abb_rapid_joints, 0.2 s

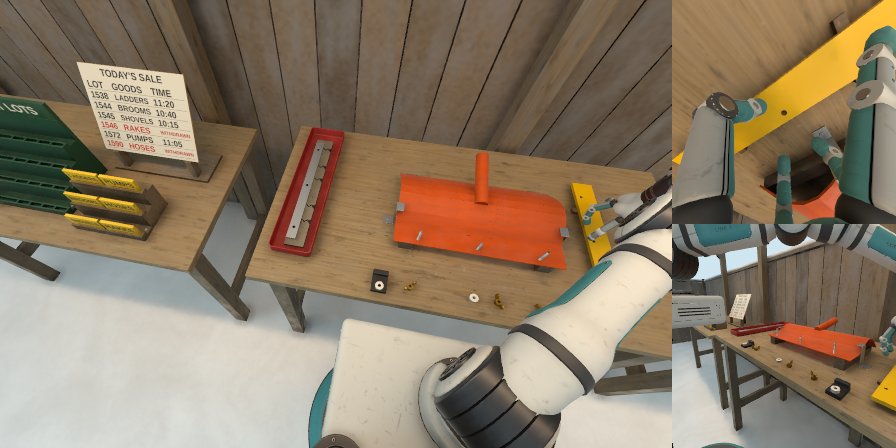R joints 42 70 44 3 69 -133, 603 -474 73, 0 7 -100, 0 100 7, 74, tips 0 -45 147, 112 -36 130, 26 36 147, -26 36 147, -112 -36 130. Torso joints 751. Base. Camera 11 196 833, 52 11 -85, 20 -98 0
MoveAbsJ [42.0,69.6,44.4,2.8,68.6,-133.4], vmax, fine, tool0;
g_MoveTo 73.5;
Set_thumb [0.0,-45.2,146.7];
Set_index [111.8,-36.3,130.2];
Set_middle [26.3,36.2,146.9];
Set_ring [-26.2,35.8,146.6];
Set_little [-111.6,-36.1,130.4];
Set_torso [750.8];
Set_base [0.0,0.0,0.0];

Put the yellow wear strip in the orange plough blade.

MoveAbsJ [42.3,71.3,42.4,2.6,68.5,-133.6], vmax, fine, tool0;
g_MoveTo 74.3;
Set_thumb [0.0,-45.3,147.0];
Set_index [113.2,-37.0,128.3];
Set_middle [26.4,36.5,147.0];
Set_ring [-26.5,36.1,146.7];
Set_little [-114.2,-36.8,127.7];
Set_base [0.1,-0.1,0.0];
